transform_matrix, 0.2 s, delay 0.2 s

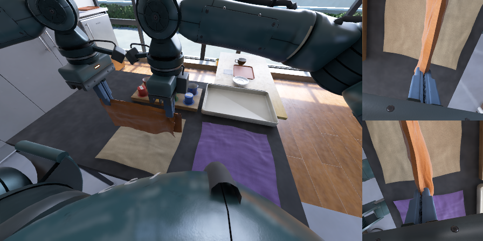R 333 109 936, -1 1 -100, 100 1 -1, 2. L 334 307 936, 0 0 -100, -100 -1 0, 2. Base. Head 14 49. Camera 105 19 1176, 64 16 -75, 25 -97 0
right matrix: -0.015 1.000 -0.007 0.333 1.000 0.015 0.006 0.109 0.006 -0.007 -1.000 0.936; gripper: 0.002
left matrix: 0.005 -1.000 -0.002 0.334 -1.000 -0.005 -0.003 0.307 0.003 0.002 -1.000 0.936; gripper: 0.002
base: 0.000 0.000 0.000
head: 0.250 0.850

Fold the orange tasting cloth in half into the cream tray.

right matrix: -0.015 1.000 0.009 0.335 1.000 0.015 0.005 0.088 0.005 0.009 -1.000 0.939; gripper: 0.000
left matrix: 0.005 -1.000 0.012 0.336 -1.000 -0.005 -0.003 0.287 0.004 -0.012 -1.000 0.939; gripper: 0.000
head: 0.253 0.849
